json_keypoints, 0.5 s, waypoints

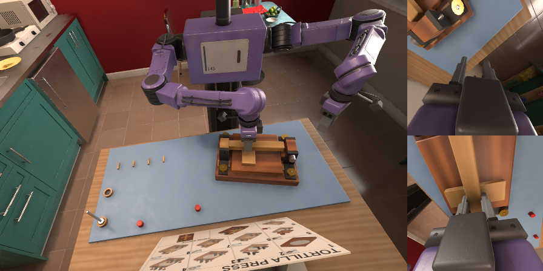R 492 64 112, 1 5 -100, 99 -11 0, 29. L 463 335 169, 0 0 -100, -65 76 0, 38. Base. Camera 950 -42 709, -65 -8 -76, -1 100 -9
{"right": {"points": [491.5, 57.8, 232.2, 468.0, 66.9, 112.4, 517.0, 61.6, 112.5]}, "left": {"points": [463.0, 334.5, 288.5, 444.3, 356.7, 168.6, 482.2, 312.9, 168.5]}, "base": [0.0, 0.0, 0.000]}

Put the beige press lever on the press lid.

{"right": {"points": [491.6, 59.1, 232.8, 461.6, 67.8, 112.8, 523.4, 60.8, 113.0]}, "left": {"points": [463.2, 334.8, 288.6, 444.2, 356.4, 168.6, 482.2, 312.7, 168.7]}}
